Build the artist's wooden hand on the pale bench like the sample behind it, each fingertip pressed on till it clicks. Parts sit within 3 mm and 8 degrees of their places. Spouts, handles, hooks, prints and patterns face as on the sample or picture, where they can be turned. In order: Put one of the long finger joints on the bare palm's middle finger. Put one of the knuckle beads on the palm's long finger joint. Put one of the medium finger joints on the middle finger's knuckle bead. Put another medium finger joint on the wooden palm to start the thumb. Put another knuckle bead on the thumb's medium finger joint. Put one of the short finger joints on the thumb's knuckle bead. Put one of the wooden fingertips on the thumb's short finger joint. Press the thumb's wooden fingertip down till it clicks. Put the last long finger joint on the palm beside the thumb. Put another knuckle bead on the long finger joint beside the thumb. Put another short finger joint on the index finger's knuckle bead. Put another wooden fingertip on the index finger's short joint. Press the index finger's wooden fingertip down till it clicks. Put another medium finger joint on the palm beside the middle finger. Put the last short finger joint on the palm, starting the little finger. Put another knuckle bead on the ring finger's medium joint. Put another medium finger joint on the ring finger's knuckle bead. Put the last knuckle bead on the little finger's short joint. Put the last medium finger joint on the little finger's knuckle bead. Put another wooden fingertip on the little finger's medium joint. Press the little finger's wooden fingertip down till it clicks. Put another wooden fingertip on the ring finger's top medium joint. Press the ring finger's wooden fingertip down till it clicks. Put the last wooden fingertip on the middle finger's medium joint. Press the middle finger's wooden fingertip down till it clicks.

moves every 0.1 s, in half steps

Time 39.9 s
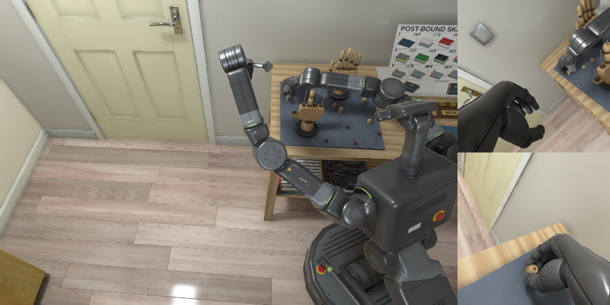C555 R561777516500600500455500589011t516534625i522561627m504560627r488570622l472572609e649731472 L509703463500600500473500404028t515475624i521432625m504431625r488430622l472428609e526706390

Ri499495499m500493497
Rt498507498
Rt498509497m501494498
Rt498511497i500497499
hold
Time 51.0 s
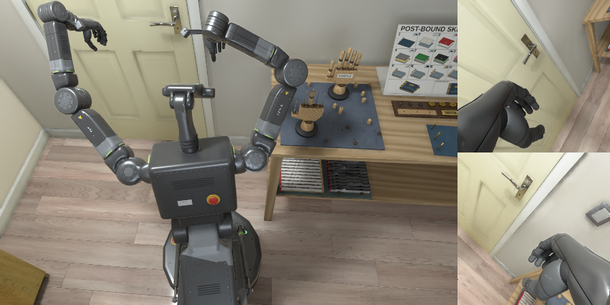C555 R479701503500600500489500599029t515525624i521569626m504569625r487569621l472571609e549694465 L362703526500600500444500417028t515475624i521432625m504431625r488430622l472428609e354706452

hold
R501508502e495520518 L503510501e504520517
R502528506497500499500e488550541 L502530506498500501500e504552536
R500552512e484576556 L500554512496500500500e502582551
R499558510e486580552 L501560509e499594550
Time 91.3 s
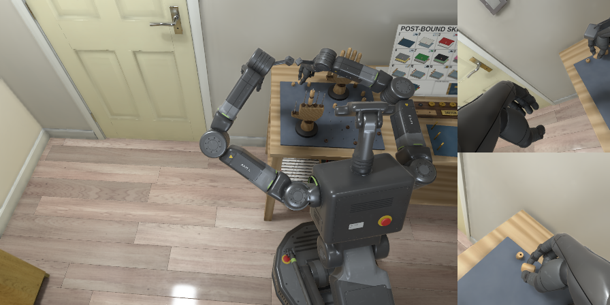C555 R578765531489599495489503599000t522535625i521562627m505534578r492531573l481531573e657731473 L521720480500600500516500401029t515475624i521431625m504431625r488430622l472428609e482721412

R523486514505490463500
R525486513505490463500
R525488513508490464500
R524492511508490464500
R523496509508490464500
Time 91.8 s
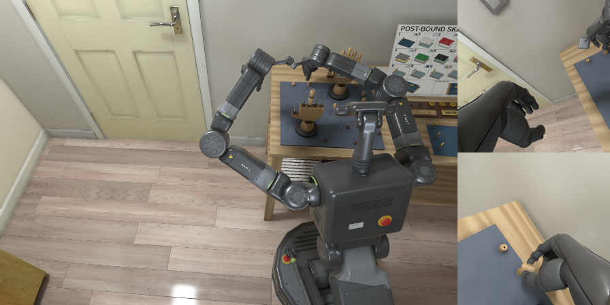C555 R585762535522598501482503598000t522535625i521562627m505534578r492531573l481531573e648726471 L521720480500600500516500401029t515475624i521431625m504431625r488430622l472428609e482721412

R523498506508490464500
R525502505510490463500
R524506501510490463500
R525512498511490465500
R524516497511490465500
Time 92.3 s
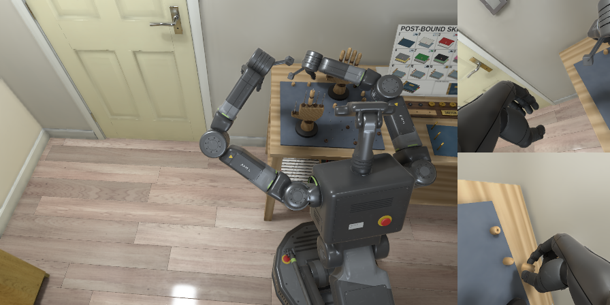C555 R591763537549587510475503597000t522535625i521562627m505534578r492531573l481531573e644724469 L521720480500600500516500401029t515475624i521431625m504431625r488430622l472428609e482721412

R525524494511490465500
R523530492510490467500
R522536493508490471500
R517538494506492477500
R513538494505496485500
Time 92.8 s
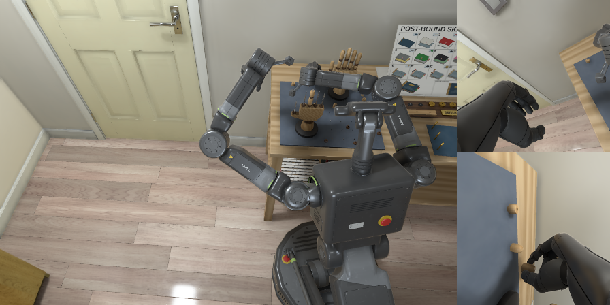C555 R598771536571567522467504594000t522535625i521562627m505534578r492531573l481531573e644726470 L521720480500600500516500401029t515475624i521431625m504431625r488430622l472428609e482721412

R508534495505498492500
R505524497
R502512499
R502502499
hold
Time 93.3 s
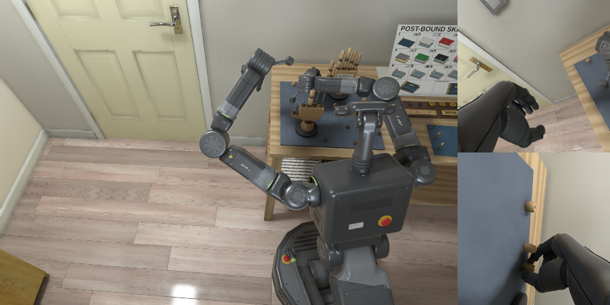C555 R599776536573564524466503594000t522535625i521562627m505534578r492531573l481531573e644728471 L521720480500600500516500401029t515475624i521431625m504431625r488430622l472428609e482721412

hold
Rt504490500i500504500l501501498
Rt507491499
Rt508491499i499504500l501501498
Rt500489500i500504500l501501497
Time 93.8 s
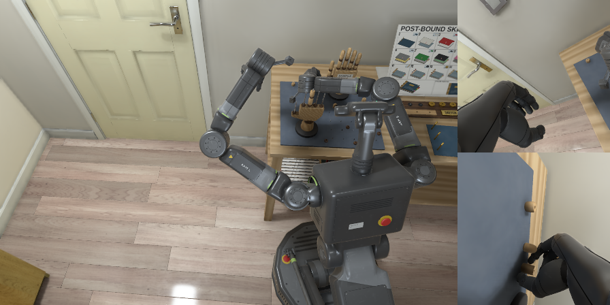C555 R599776536573564524466503594009t528526624i521566627m505534578r492531573l481532571e644728471 L521720480500600500516500401029t515475624i521431625m504431625r488430622l472428609e482721412

Rt494492500i500504500
Rt490492500i500504500l501501498
Rt495499500i500503499
Rt499502500i500502499
hold
hold
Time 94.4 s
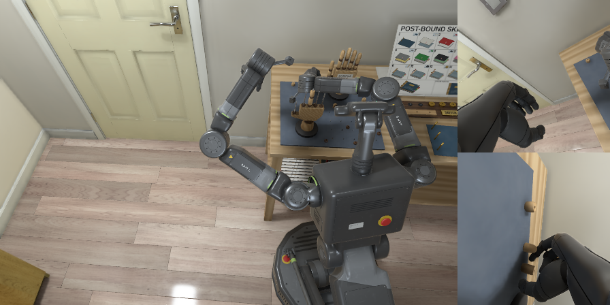C555 R599776536573564524466503594017t521520624i521571626m505534578r492531573l481533568e644728471 L521720480500600500516500401029t515475624i521431625m504431625r488430622l472428609e482721412

R502486499t500501500
R502472499
R501458497
R502456496
R503456498
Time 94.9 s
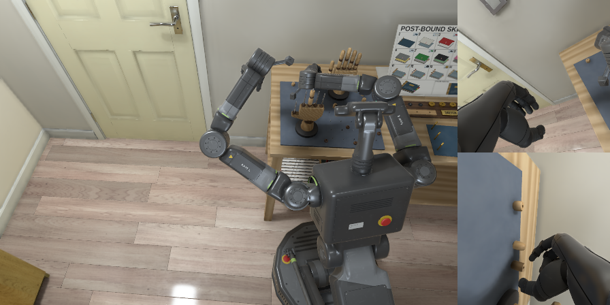C555 R599770536573564524466503594017t521521624i521571626m505534578r492531573l481533568e644725470 L521720480500600500516500401029t515475624i521431625m504431625r488430622l472428609e482721412

R503464498
R502480499
hold
R502498499
hold
hold
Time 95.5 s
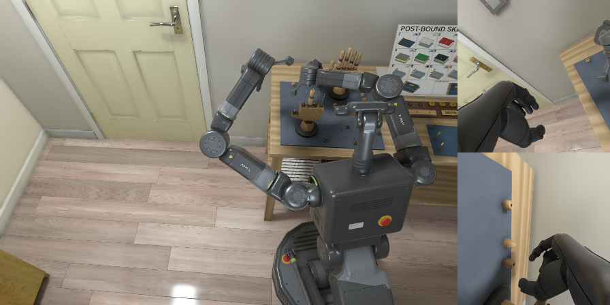C555 R599765536573564524466503594017t521521624i521571626m505534578r492531573l481533568e644723469 L521720480500600500516500401029t515475624i521431625m504431625r488430622l472428609e482721412

R503496498498504504500
R504496500497508509500
R506498501495512518500
R507498503494516523500
R508498502493518526500
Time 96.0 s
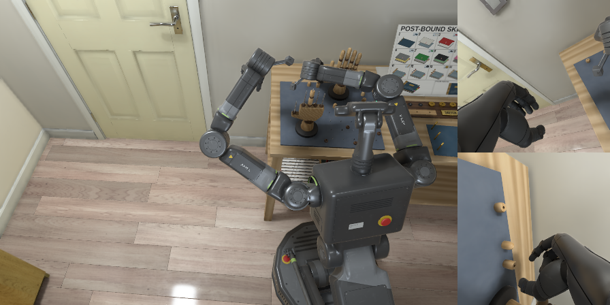C555 R599765536566574515475503597017t521521624i521571626m505534578r492531573l481533568e644723469 L521720480500600500516500401029t515475624i521431625m504431625r488430622l472428609e482721412

R508498502494518528500
R508500502496518527500
R508504502495516522500
R506512498496512517500
R504520500499508510500
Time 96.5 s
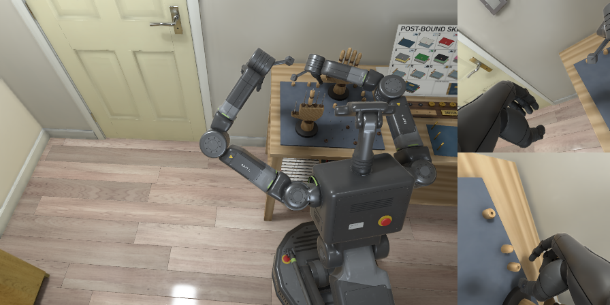C555 R600768536551586503487504599017t521521624i521571626m505534578r492531573l481533568e647725470 L521720480500600500516500401029t515475624i521431625m504431625r488430622l472428609e482721412

R503528498
R503536498
R502534499
R502524499
R502510499
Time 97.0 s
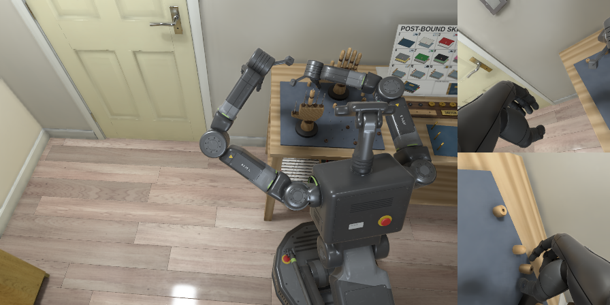C555 R600776536551586503488503599017t521521624i521571626m505534578r492531573l481533568e648729472 L521720480500600500516500401029t515475624i521431625m504431625r488430622l472428609e482721412

hold
hold
hold
Rt499510501i501496501
hold
Rt500511500i501496500
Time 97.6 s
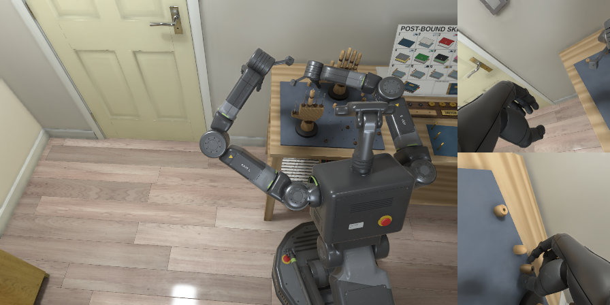C555 R600776536551586503488503599007t520529625i522568627m505534578r492531573l481533568e648729472 L521720480500600500516500401029t515475624i521431625m504431625r488430622l472428609e482721412

Ri500495500
Ri499494499
Ri499495500
Rt500501500i500494499
Rt500502499i500494499
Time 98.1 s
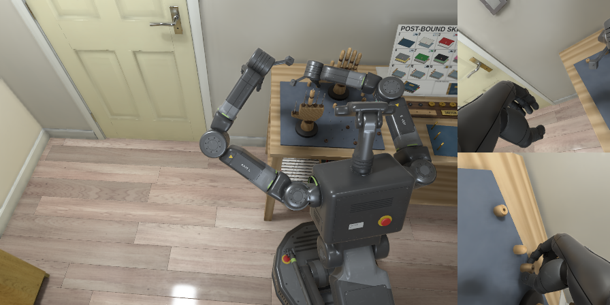C555 R600776536551586503488503599000t521533625i521562626m505534578r492531573l481533568e648729472 L521720480500600500516500401029t515475624i521431625m504431625r488430622l472428609e482721412

Rt499504499i500493499
Rt499506498i499493498
Rt500508498i499491497
Rt502510497
Rt502512497i499491497
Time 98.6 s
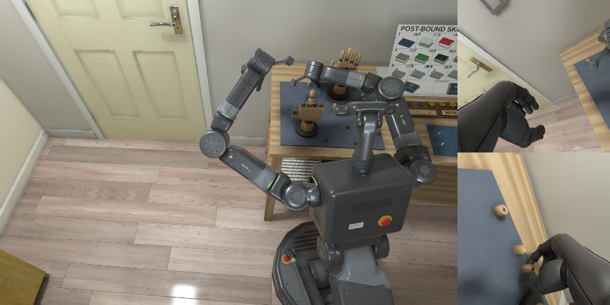C555 R600776536551586503488503599000t521533625i521560626m505534578r492531573l481533568e648729472 L521720480500600500516500401029t515475624i521431625m504431625r488430622l472428609e482721412

hold
hold
hold
R502490496
R501480497
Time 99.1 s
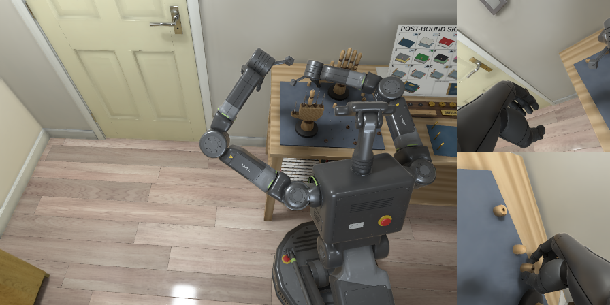C555 R600775536551586503488503599000t521534625i520561626m505534578r492531573l481533568e648729472 L521720480500600500516500401029t515475624i521431625m504431625r488430622l472428609e482721412

R501460497
R496442498499498503500
R488420493499496503500
R480408487500494500500
R470398479502492499500
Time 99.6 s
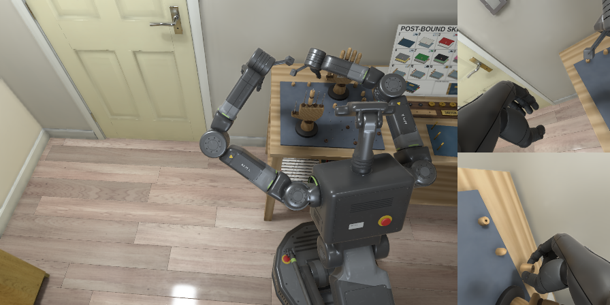C555 R596757535550586505485503599000t521534625i520561626m505534578r492531573l481533568e645722469 L521720480500600500516500401029t515475624i521431625m504431625r488430622l472428609e482721412

R465396468500488500500
R478404455500486500500
R497412443500484500500
R524428430500482500500
R549442421500480500500
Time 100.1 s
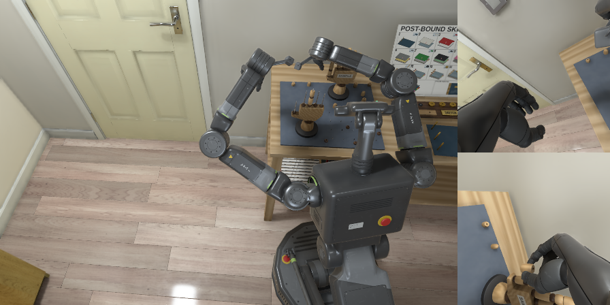C555 R595736522549586512471503596000t521534625i520561626m505534578r492531573l481533568e648710463 L521720480500600500516500401029t515475624i521431625m504431625r488430622l472428609e482721412

R573466422498480501500
R587488428498480501500
R594518439498482501500
R594544449500484500500
R580572465497490499500
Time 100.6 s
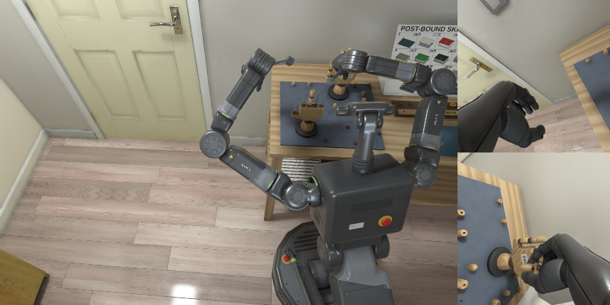C555 R614737507546586520457502590000t521534625i520561626m505534578r492531573l481533568e679709460 L521720480500600500516500401029t515475624i521431625m504431625r488430622l472428609e482721412

R566590477497494499500
R550604485
R537608491
R523608495
R517602496
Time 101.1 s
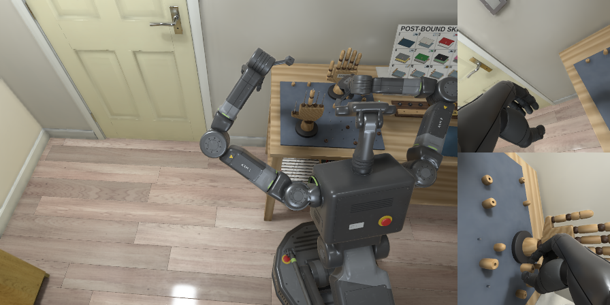C555 R626765503546586520454503589000t521534625i520561626m505534578r492531573l481533568e693722461 L521720480500600500516500401029t515475624i521431625m504431625r488430622l472428609e482721412

R508580497
R504554500
R502528499
R503514498
hold
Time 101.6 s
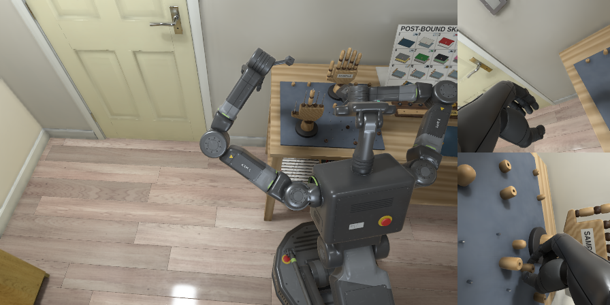C555 R627776503546587520454503589000t521534625i520561626m505534578r492531573l481533568e695728463 L521720480500600500516500401029t515475624i521431625m504431625r488430622l472428609e482721412

hold
hold
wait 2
R499498498
hold
hold
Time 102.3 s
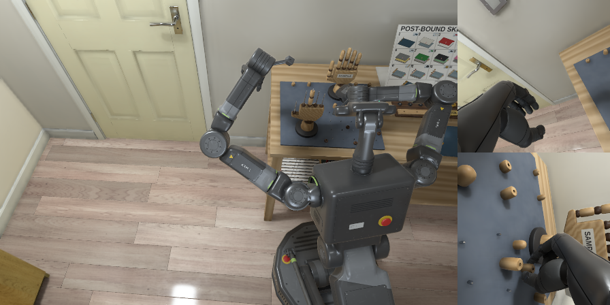C555 R627776503546587520454503589000t521534625i520561626m505534578r492531573l481533568e695728463 L521720480500600500516500401029t515475624i521431625m504431625r488430622l472428609e482721412

hold
Rt505489500i499504500
Rt508490499
Rt509490499i499504500
Rt500489499i500504500
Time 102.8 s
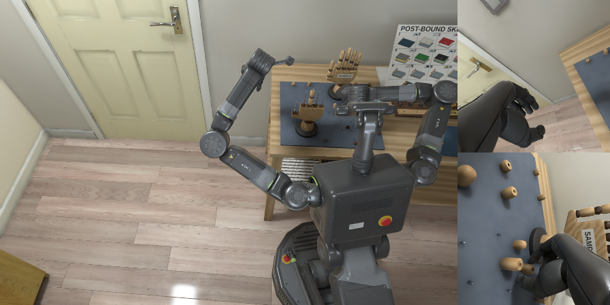C555 R626776503546587520454503589011t529524624i519565626m505534578r492531573l481533568e695728463 L521720480500600500516500401029t515475624i521431625m504431625r488430622l472428609e482721412

Rt494495500i501504500
Rt493499501i502504500
Rt495502501i501504500
hold
Rt499501500i500502499
hold
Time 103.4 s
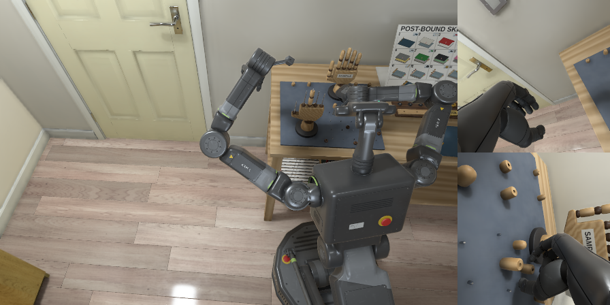C555 R626776503546587520454503589016t521521625i521570626m505534578r492531573l481533568e695728463 L521720480500600500516500401029t515475624i521431625m504431625r488430622l472428609e482721412

hold
hold
R502480499
R502462499
R501446497e497474492
R501444497e494470490
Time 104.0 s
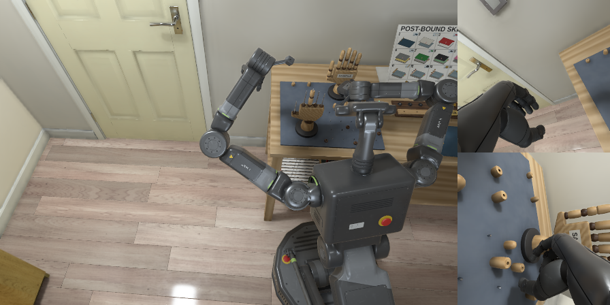C555 R627768503546587520454503589016t521521625i521571625m505534578r492531573l481533568e695725462 L521720480500600500516500401029t515475624i521431625m504431625r488430622l472428609e482721412

R499444498
R502456499
R502472499
R502488499
hold
hold
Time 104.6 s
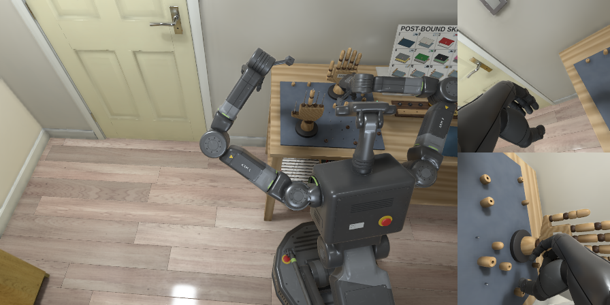C555 R626761503546587520454503589016t521521625i521571625m505534578r492531573l481533568e694721461 L521720480500600500516500401029t515475624i521431625m504431625r488430622l472428609e481721412

R502490499499504503500t494503500i500498501m500505520r498505519l500503515 L490488499
R503484498498508504500t494505499i500499500m499535547r496539548l493530539 L474478500
R503486498497514509500t496512497i500495499m499534542l492539537 L452460503
R503498498496522512500t498501500i500499500r498528522l493532520 L433450503
R506510498496528517500m499509504r499510504 L425442505
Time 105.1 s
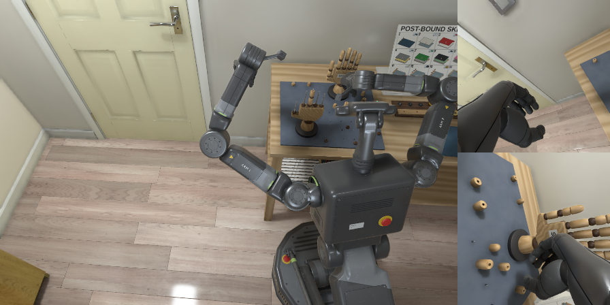C555 R627759503542589514463503593023t516530623i521568625m504566624r488567621l473567609e693720461 L512713481500600500516500401029t515475624i521431625m504431625r488430622l472428609e482719411

R507516496496530519500l499504500 L427444504
R506516494497532521500 L443454503
R505512492497534521500 L462466500
R501510494497532521500 L483482499
R500508496500532522500
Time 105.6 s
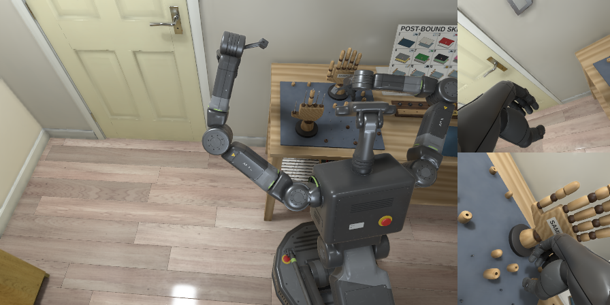C555 R627764502528596501490502599029t515525625i521569626m504569625r487569622l472571609e694723462 L498704482500600500515500401029t515475624i521431625m504431625r488430622l472428609e484715412

R501508497501532521500
R502506499501532521500
R501504502503532519500
R502502503504532521500
R502504503505530518500
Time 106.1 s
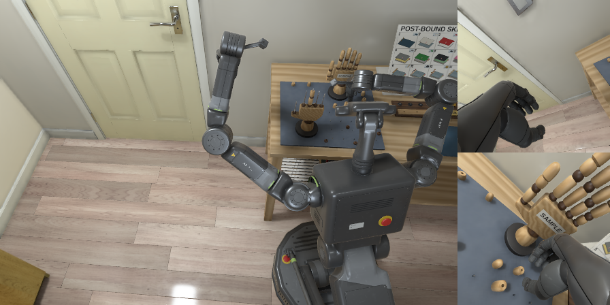C555 R626766502509600498519501598029t515525625i521569626m504569625r487569622l472571609e694725462 L498704482500600500516500401029t515475624i521431625m504431625r488430622l472428609e484715412

R502508503505526516500
R501514502505518511500
R503518501503510508500
R502514499
R502504499500502500500
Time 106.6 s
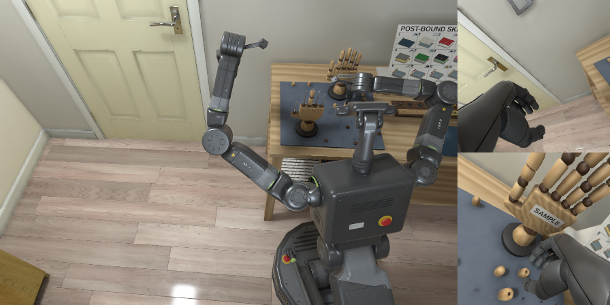C555 R626769503500600500532500595029t515525625i521569626m504569625r487569622l472571609e695728463 L498704482500600500516500401029t515475624i521431625m504431625r488430622l472428609e484715412

hold
hold
R502512499
R502526499
R502534499e502512503
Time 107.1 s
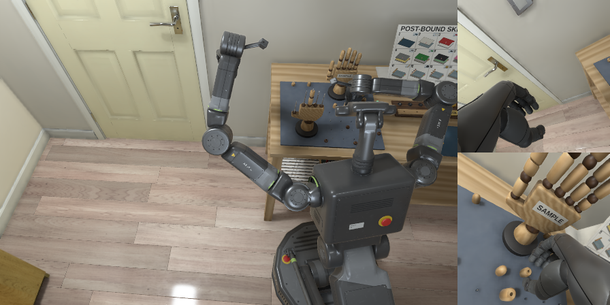C555 R626772503500600500533500594029t515525625i521569626m504569625r487569622l472571609e695729463 L498704482500600500516500401029t515475624i521431625m504431625r488430622l472428609e484715412

R502530499e499508503
R502518499
hold
R502498496
hold
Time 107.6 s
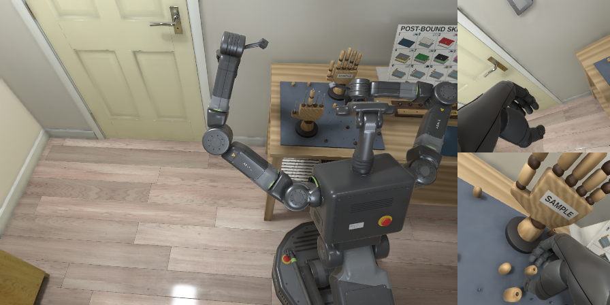C555 R626776503500600500533500594029t515525625i521569626m504569625r487569622l472571609e696730463 L498704482500600500516500401029t515475624i521431625m504431625r488430622l472428609e484715412

Rt501509500i501496500m500496501
Rt501508501
Rt501508500i501496500m500496501
Rt500506499i500496500m500496500
Rt500504499i500496500m500496500
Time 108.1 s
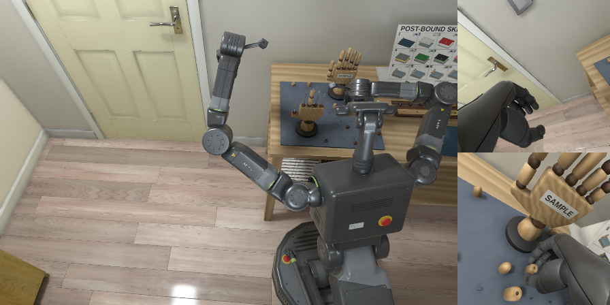C555 R626777503500600500533500594015t516534625i522564626m504564626r487569622l472571609e696730463 L498704482500600500516500401029t515475624i521431625m504431625r488430622l472428609e484715412

Ri500496500m500496500
Ri500496500m500495500
Rt500504499
Rt500507498i499496500m501495499
Rt500509498m501495499
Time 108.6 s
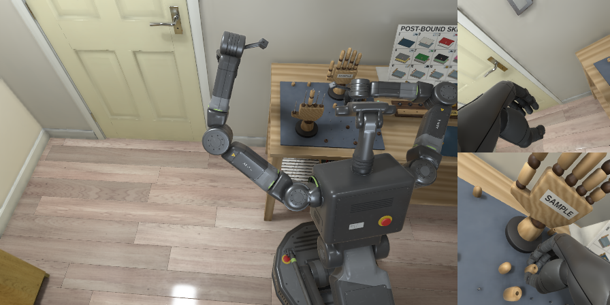C555 R626777503500600500533500594010t516535625i522561626m504559627r487569622l472571609e696730463 L498704482500600500516500401029t515475624i521431625m504431625r488430622l472428609e484715412

Rt500510497
Rt499511497i499495499
Rt499510497i499494499
hold
hold
